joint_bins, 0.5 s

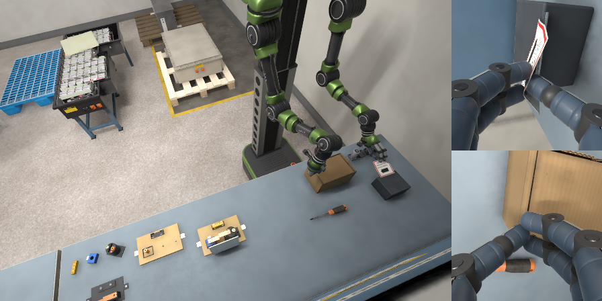R joints -6 21 90 -21 -107 -103, 580 -156 188, -8 33 -94, -21 92 34, 0, tips 0 -6 145, 12 4 146, -12 3 146. L joints 2 -1 91 3 -60 -6, 637 230 115, 94 -4 -34, -34 2 -94, 0, tips 0 7 144, 12 -4 146, -12 -6 146. Torso joints 783. Base. Camera 957 -722 1196, -56 17 -82, 38 92 -7

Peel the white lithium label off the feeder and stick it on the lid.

128 128 129 128 128 128 0 128 128 128 128 128 128 128 128 128 76 118 184 101 76 181 0 128 126 127 128 129 128 128 129 127 128 128 128 128
